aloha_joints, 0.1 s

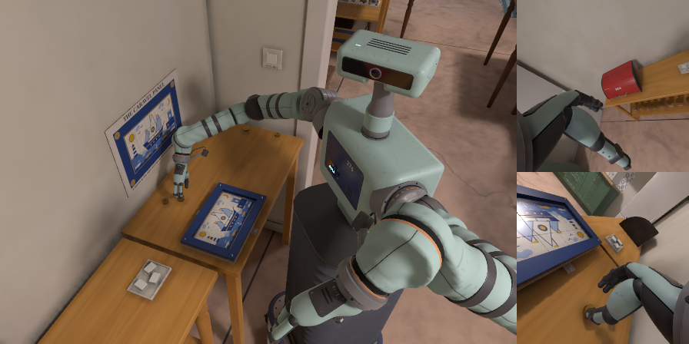R joints 28 59 -32 69 119 -67 -47, 476 -397 63, -1 0 -100, 55 83 -1, 39, tips 12 13 104, 18 64 105, 3 65 105. L joints -12 114 53 95 140 -105 55, 378 413 575, 0 0 -100, -100 0 0, 81, tips 13 10 103, 18 -89 104, 3 -90 105. Torso joints 332. Base. Camera 511 601 1092, -23 -68 -70, -95 31 0
[-0.217, 1.994, 0.934, 1.663, 2.450, -1.838, 0.958, 1.00, 0.013, 0.010, 0.103, 0.018, -0.089, 0.104, 0.003, -0.090, 0.105, 0.484, 1.036, -0.556, 1.212, 2.077, -1.176, -0.820, 0.48, 0.012, 0.013, 0.104, 0.018, 0.064, 0.105, 0.003, 0.065, 0.105, 0.332, 0.000, 0.000, 0.000]

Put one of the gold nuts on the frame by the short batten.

[-0.213, 1.990, 0.936, 1.666, 2.452, -1.846, 0.963, 1.00, 0.013, 0.010, 0.103, 0.018, -0.089, 0.104, 0.003, -0.090, 0.105, 0.573, 0.966, -0.547, 1.002, 2.175, -1.345, -1.007, 0.48, 0.012, 0.013, 0.104, 0.018, 0.064, 0.105, 0.003, 0.065, 0.105, 0.332, 0.000, 0.000, 0.000]
